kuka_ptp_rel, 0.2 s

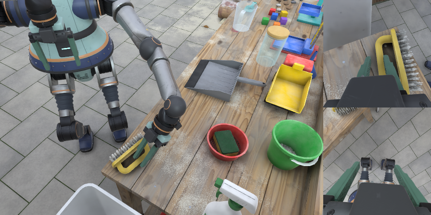R joints 124 3 -96 72 -56 97 -111, 409 30 300, 0 0 -100, 0 -100 0, 80. L joints 72 22 -52 28 90 -77 -65, 651 211 45, 20 -56 -81, -89 -45 9, 28. Torso joints 230. Camera 1026 183 731, -64 17 -75, 25 97 1

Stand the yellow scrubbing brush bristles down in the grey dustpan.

L: PTP_REL {A1 -0.27, A2 -0.09, A3 0.14, A4 -0.19, A5 0.13, A6 -0.02, A7 0.46}
